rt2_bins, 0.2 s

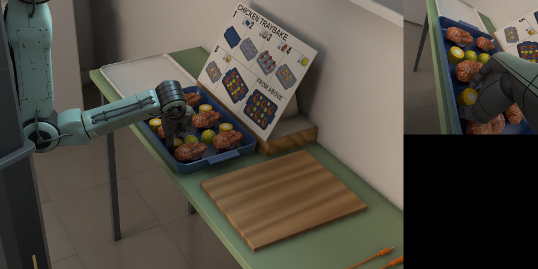R 413 -109 887, 0 0 -100, 87 49 0, 24, tips 19 27 149, 20 86 150, 8 54 76, -13 52 67. Base. Camera -662 -1079 1900, 64 52 -56, 64 -77 2

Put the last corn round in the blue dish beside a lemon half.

0 128 128 133 128 128 128 197 128 126 128 128 130 128 128 128 128 128 128 128 128 128 128
